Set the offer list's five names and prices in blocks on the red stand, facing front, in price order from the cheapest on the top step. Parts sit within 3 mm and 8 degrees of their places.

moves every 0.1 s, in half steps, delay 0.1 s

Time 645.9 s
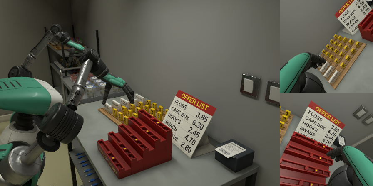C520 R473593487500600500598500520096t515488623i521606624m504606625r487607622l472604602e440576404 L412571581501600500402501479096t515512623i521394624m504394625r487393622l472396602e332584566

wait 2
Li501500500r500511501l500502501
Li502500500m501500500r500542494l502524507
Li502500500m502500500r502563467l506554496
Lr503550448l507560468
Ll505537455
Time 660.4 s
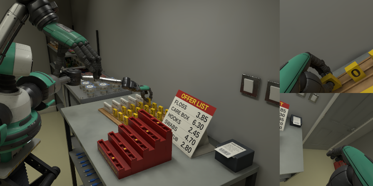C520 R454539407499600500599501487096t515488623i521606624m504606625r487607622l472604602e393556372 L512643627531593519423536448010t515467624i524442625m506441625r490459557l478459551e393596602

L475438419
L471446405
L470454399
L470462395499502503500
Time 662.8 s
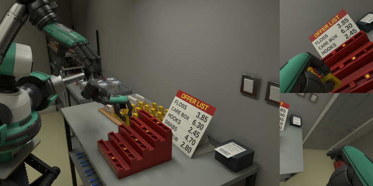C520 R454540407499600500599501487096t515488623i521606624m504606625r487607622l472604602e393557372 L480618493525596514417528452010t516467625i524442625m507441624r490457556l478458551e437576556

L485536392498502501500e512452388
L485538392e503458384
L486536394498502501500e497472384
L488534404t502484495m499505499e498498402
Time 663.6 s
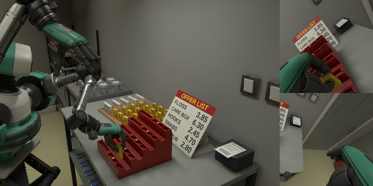C520 R454540407499600500599501487096t515488623i521606624m504606625r487607622l472604602e393556372 L475633455524596513416527453010t515467625i524442625m506441625r490457556l478458551e437571518

hold
hold
hold
L502514499499498507500
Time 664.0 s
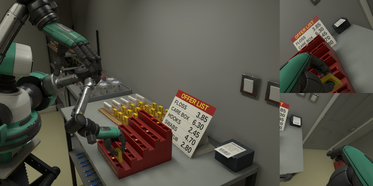C520 R454539407499600500599500487096t515488623i521606624m504606625r487607622l472604602e393556372 L475634454524596513416527454010t515467625i524442625m506441625r490457556l478458551e437571518

L504526498497498512500
L502524499498498510500
L501514502
L498514501
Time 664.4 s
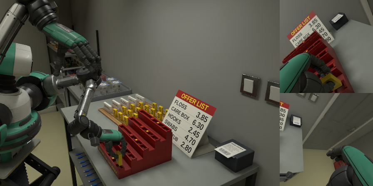C520 R454540407499600500599501487096t515488623i521606624m504606625r487607622l472604602e393556372 L475638454518598512415521452010t515467625i524442625m506441625r490457556l478458551e438574517

L498518501
L500520500
L500518500
L500514500
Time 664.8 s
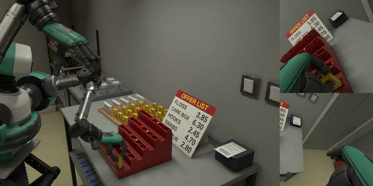C520 R454539407499600500599500487096t515488623i521606624m504606625r487607622l472604602e393556372 L475642454518598512415522452010t515467625i524442625m506441625r490457556l478458551e439576517

L500510500
hold
hold
hold
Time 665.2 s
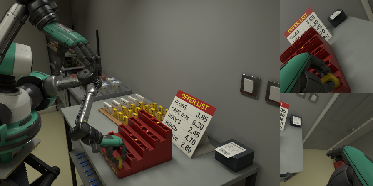C520 R454539407499600500599500487096t515488623i521606624m504606625r487607622l472604602e393556372 L475644454518598512415521452010t515467625i524442625m506441625r490457556l478458551e439577517

L500500500t501492498i499504499m500503499
Lt501500500i500501500m500501500
L498502501t500501500i500499500m500499500
Lt500501500i500498500m500498500
L500500500t500501500i500498500m500497500
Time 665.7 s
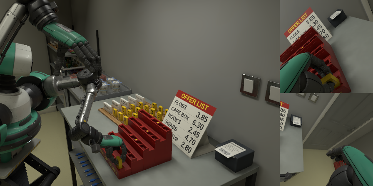C520 R454539407499600500599500487096t515488623i521606624m504606625r487607622l472604602e393556372 L475644454518598512415521452014t515469625i524441626m506440626r490457556l478458551e439577517

L500494500t500502500i500497500m500497500
L500482500t500508500i500492500m500492500r500502503l500501503
L500470500i500490500m500491500r500503504
L500460504i500493500r500502507l501502506e495476509
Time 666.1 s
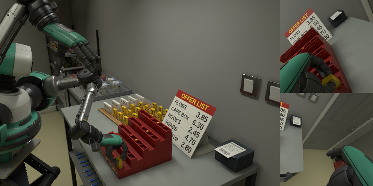C520 R454540407499600500599501487096t515488623i521606624m504606625r487607622l472604602e393556372 L475641454518598512415522452027t515475625i524433626m506432626r490459559l478459553e439576517

L501458511l500501503e495472513
L506460532r500500504e500476533
L513466556l500500502e501478559
L520466581498500501500r500500502e499474578
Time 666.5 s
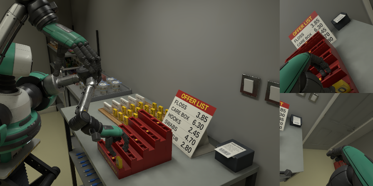C520 R454540407499600500599501487096t515488623i521606624m504606625r487607622l472604602e393556372 L477632460518598512415522452032t515477625i524430626m506429626r490460564l478460556e438571524

L524470599499498503500e496480599
L526468607497498504500l501500502e489484604
L526468607497498504500r500500501e480484604
L526466607497498504500e472486601
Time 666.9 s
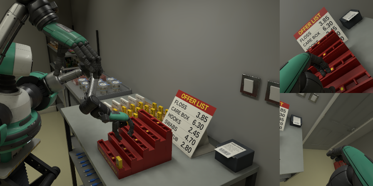C520 R454539407499600500599500487096t515488623i521606624m504606625r487607622l472604602e393556372 L482626482516598510415519451032t515477625i524430626m506429626r490460566l479461559e436566546

L526468607498498505500e467494599
L527468609498498505500e463500595
L525468610498498505500e458506590
L525470610497498504500e452506586
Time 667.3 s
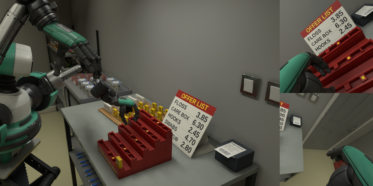C520 R454539407500600500599500487096t515488623i521606624m504606625r487607622l472604602e393556372 L487619504513599508415515450032t515477625i524430626m506429626r490460566l479461559e428566567

L527476609497498504500
L529482610497498504500
L532490611496496506500
L534500610496496506500
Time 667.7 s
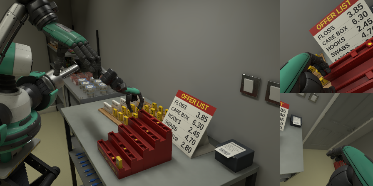C520 R454539407500600500599500487096t515488623i521606624m504606625r487607622l472604602e393556372 L493616527509599505415510448032t515477625i524430626m506429626r490460566l479461559e419571582

L536508609497498504500e461524545
L535518607497498504500e463524539
L536526605497498504500e471526531
L537536602497498504500e480526523
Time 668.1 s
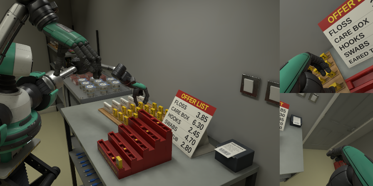C520 R454539407499600500599500487096t515488623i521606624m504606625r487607622l472604602e393556372 L501619550506600502416506447032t515477625i524430626m506429626r490460566l479461559e411576590

L540538600497498504500
L540542599497498504500
L539546597497498504500
L541548596497498504500
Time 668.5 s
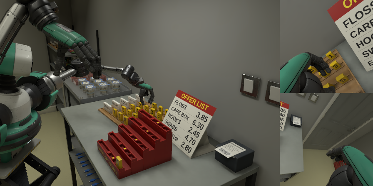C520 R454539407500600500599500487096t515488623i521606624m504606625r487607622l472604602e393556372 L509628570502600500416502446032t515477625i524430626m506429626r490460566l479461559e409581593

L541548591e509514496
L536544582e513508494
L530538570
L521530550
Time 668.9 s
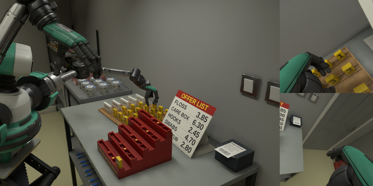C520 R454539407500600500599500487096t515488623i521606624m504606625r487607622l472604602e393556372 L517637588501600499416500445032t515477625i524430626m506429626r490460566l479461559e412584592

L514524529
L507512510
L501504502
hold
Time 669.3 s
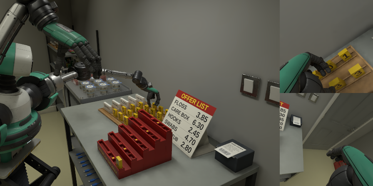C520 R454539407499600500599500487096t515488623i521606624m504606625r487607622l472604602e393556372 L519641592502600499416501445032t515477625i524430626m506429626r490460566l479460559e413585591

hold
hold
hold
L502514499498498501500t500493500i500506500m500506500
L502528499
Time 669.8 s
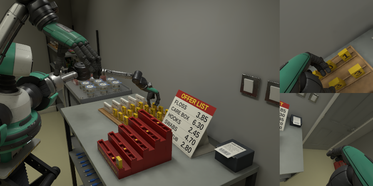C520 R454539407499600500599500487096t515488623i521606624m504606625r487607622l472604602e393556372 L519642592502600499417501445030t515475625i524431626m506431626r490460566l479461559e413585591

L500538500t500494500i500506500m500506500
L500538500t500495500i500506500m500506500
L500528500t500495500i500506500m500506500
L498514501t500494500i500506500m500506500
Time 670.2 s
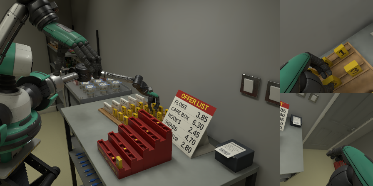C520 R454539407499600500599501487096t515488623i521606624m504606625r487607622l472604602e393556372 L519649592501600499417500444014t515468625i524440626m506439626r490460566l479461559e414587591

L498504501t500494499i500507499m500506499
Lt500496499i499503499m500502499
Lt500490497i499504498m500503498r500500498l500500499
L500502500t501484495i498506498m500505497r500500497l500500497
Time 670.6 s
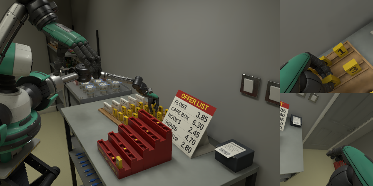C520 R454539407500600500599500487096t515488623i521606624m504606625r487607622l472604602e393556372 L519649592501600499417501444011t515467625i524442626m506441626r490460566l479460559e414588591

Lt501483494i498508497m500507497
Lt501484495r500500497l501500497
L500498500t501485495r500500497
L500488500r500500497l501499498
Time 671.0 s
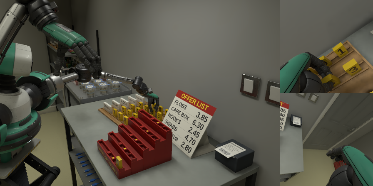C520 R454539407499600500599500487096t515488623i521606624m504606625r487607622l472604602e393556372 L519650592501600499417500444009t515466625i523442626m506441625r490460562l479460556e414588591

L500472500t502485495r500500497l500500498
L497458495
L492448488r500499497l500500498e491478504
L484444476
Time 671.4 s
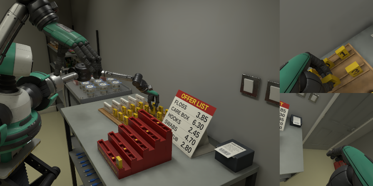C520 R454539407499600500599501487096t515488623i521606624m504606625r487607622l472604602e393556372 L518642591501600499417500444009t515465625i523442626m506441625r491460559l479460553e413585591

L478440466
L471442456r499499498l500499499
L462442447
L453448434501502502500
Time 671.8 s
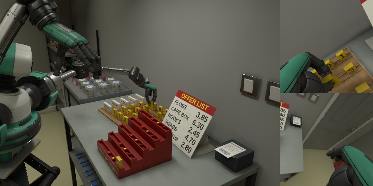C520 R454539407499600500599501487096t515488623i521606624m504606625r487607622l472604602e393556372 L512630582502600499417501444009t515465625i523442626m506441625r490458557l479459552e409582594

L447450425
L444454418r500498499l500499499
L442458414498502501500e488486503
L440462411e495480498
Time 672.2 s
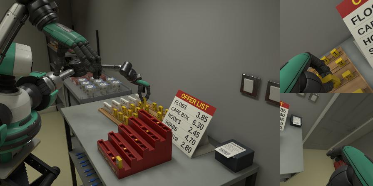C520 R454539407499600500599501487096t515488623i521606624m504606625r487607622l472604602e393556372 L500620566502600499416501445009t515465625i523442626m506441625r490457556l478458551e405580596

L440464411499502503500
L443466407499504503500
L446468404
L450474402
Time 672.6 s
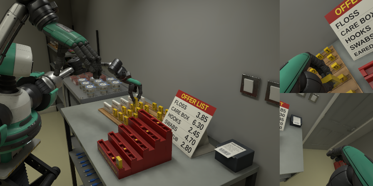C520 R454539407499600500599501487096t515488623i521606624m504606625r487607622l472604602e393557372 L488613547502600499415501447009t515465625i523442626m506441625r490457555l478458551e406577594

L455480400501502502500e530466470
L461488397501504502500e537462461
L466496394e543462451
L471506392498502501500e548466442
